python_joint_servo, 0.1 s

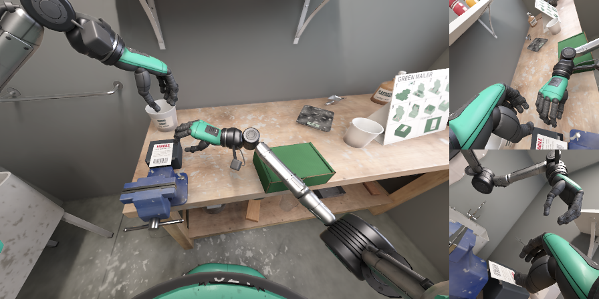R joints 35 12 -43 90 99 -44 -64, 447 170 154, 8 76 -64, 6 64 77, 28, tips 15 25 124, 21 68 125, 4 68 125, -12 69 122, -28 71 109. L joints 67 61 -38 117 84 -84 7, 454 192 300, 5 1 -100, -74 67 -3, 26, tips 15 -26 124, 21 -67 125, 4 -67 125, -13 -68 121, -28 -70 109. Torso joints 324. Base. Head 4 43. Camera 105 7 501, 69 5 -72, 7 -100 0
right.servo_j([0.614, 0.206, -0.749, 1.574, 1.732, -0.771, -1.117])
right.gripper.move(0.028)
right.move_thumb(0.015, 0.025, 0.124)
right.move_index(0.021, 0.068, 0.125)
right.move_middle(0.004, 0.068, 0.125)
right.move_ring(-0.012, 0.069, 0.122)
right.move_little(-0.028, 0.071, 0.109)
left.servo_j([1.177, 1.061, -0.660, 2.039, 1.473, -1.459, 0.114])
left.gripper.move(0.026)
left.move_thumb(0.015, -0.026, 0.124)
left.move_index(0.021, -0.067, 0.125)
left.move_middle(0.004, -0.067, 0.125)
left.move_ring(-0.013, -0.068, 0.121)
left.move_little(-0.028, -0.070, 0.109)
torso.move(0.324)
base.move(0.000, 0.000, 0.000)
head.move(0.068, 0.755)

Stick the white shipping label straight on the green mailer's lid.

right.servo_j([0.598, 0.182, -0.740, 1.540, 1.763, -0.791, -1.177])
right.gripper.move(0.027)
right.move_thumb(0.015, 0.026, 0.124)
right.move_middle(0.004, 0.067, 0.125)
left.servo_j([1.176, 1.062, -0.659, 2.038, 1.474, -1.458, 0.113])
left.gripper.move(0.025)
left.move_thumb(0.015, -0.026, 0.125)
left.move_index(0.021, -0.066, 0.126)
